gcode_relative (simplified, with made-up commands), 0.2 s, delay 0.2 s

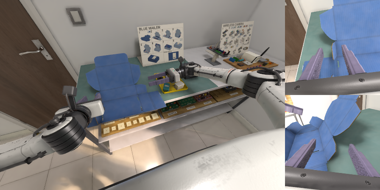R 579 -210 929, 21 94 -26, 91 -29 -30, 89. L 490 118 980, 87 1 -50, 1 -100 0, 50. Base. Head -17 49. Camera 145 -23 1325, 63 -20 -75, -30 -95 0

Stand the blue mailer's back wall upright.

T1 G91 G1 X-2.8 Y36.4 Z-10.0 A0.1 B0.2 C5.9 S103.5
